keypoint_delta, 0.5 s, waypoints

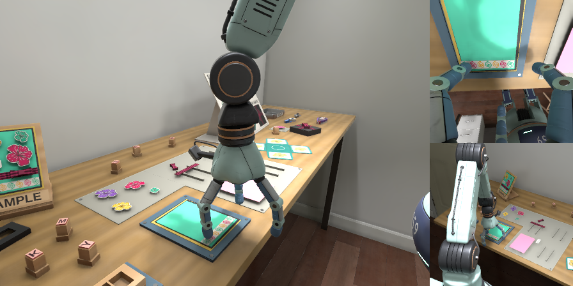R 53 276 414, 10 100 2, 88 -10 46, 116, tips 0 -66 147, 58 34 146, -57 33 147. Base. Camera 308, 1 31 95, 100 -2 0

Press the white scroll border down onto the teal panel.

R501510498494500501502500507t500500500i501500501m500500500 B500500500
